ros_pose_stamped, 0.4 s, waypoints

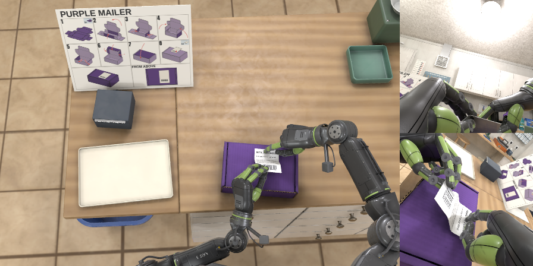R 565 -114 982, -2 6 -100, 1 100 6, 0, tips 33 78 94, 29 111 121, 5 40 64, -10 38 59, -22 37 55. L 474 -51 1027, 89 -44 -12, -38 -56 -73, 0, tips 14 -41 124, 23 -52 125, 6 -53 123, -10 -42 60, -21 -41 54. Base. Camera 62 58 2286, 36 8 -93, 22 -98 0
right_pose: {position: {x: 0.5655, y: -0.1144, z: 0.9816}, orientation: {x: -0.007, y: -1.000, z: -0.028, w: 0.011}}
right_gripper: {position: 0.0000}
right_thumb: {thumb_x: 0.0330, thumb_y: 0.0784, thumb_z: 0.0943}
right_index: {index_x: 0.0291, index_y: 0.1106, index_z: 0.1209}
right_middle: {middle_x: 0.0055, middle_y: 0.0402, middle_z: 0.0637}
right_ring: {ring_x: -0.0099, ring_y: 0.0378, ring_z: 0.0588}
right_little: {little_x: -0.0221, little_y: 0.0374, little_z: 0.0546}
left_pose: {position: {x: 0.4742, y: -0.0509, z: 1.0265}, orientation: {x: -0.599, y: 0.451, z: -0.651, w: 0.120}}
left_gripper: {position: 0.0000}
left_thumb: {thumb_x: 0.0140, thumb_y: -0.0411, thumb_z: 0.1239}
left_index: {index_x: 0.0234, index_y: -0.0515, index_z: 0.1251}
left_middle: {middle_x: 0.0057, middle_y: -0.0530, middle_z: 0.1234}
left_ring: {ring_x: -0.0098, ring_y: -0.0419, ring_z: 0.0600}
left_little: {little_x: -0.0212, little_y: -0.0407, little_z: 0.0544}
base: {forward: 0.0000, left: 0.0000, turn_left: 0.000}

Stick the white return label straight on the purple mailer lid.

right_pose: {position: {x: 0.5657, y: -0.1145, z: 0.9815}, orientation: {x: -0.007, y: -1.000, z: -0.026, w: 0.010}}
right_thumb: {thumb_x: 0.0330, thumb_y: 0.0784, thumb_z: 0.0941}
right_index: {index_x: 0.0282, index_y: 0.1078, index_z: 0.1217}
right_middle: {middle_x: 0.0054, middle_y: 0.0402, middle_z: 0.0637}
right_ring: {ring_x: -0.0104, ring_y: 0.0378, ring_z: 0.0586}
right_little: {little_x: -0.0218, little_y: 0.0372, little_z: 0.0545}
left_pose: {position: {x: 0.4740, y: -0.0509, z: 1.0266}, orientation: {x: -0.599, y: 0.451, z: -0.651, w: 0.120}}
left_thumb: {thumb_x: 0.0160, thumb_y: -0.0441, thumb_z: 0.1229}
left_index: {index_x: 0.0233, index_y: -0.0495, index_z: 0.1243}
left_middle: {middle_x: 0.0056, middle_y: -0.0528, middle_z: 0.1237}
left_ring: {ring_x: -0.0098, ring_y: -0.0419, ring_z: 0.0590}
left_little: {little_x: -0.0212, little_y: -0.0407, little_z: 0.0534}
base: {forward: -0.0001, left: 0.0001, turn_left: 0.000}
